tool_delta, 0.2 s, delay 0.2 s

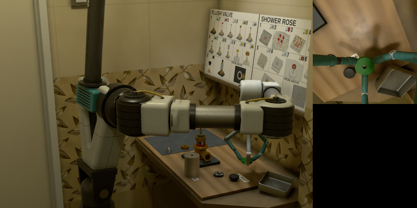R 320 681 1510, 0 100 0, 79 0 -62, 35, tips 0 -24 166, 21 12 167, -21 12 167. Camera 727, -1 27 96, 100 2 0

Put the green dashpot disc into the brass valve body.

R506421419500500500485t500505498i493496497m507496497
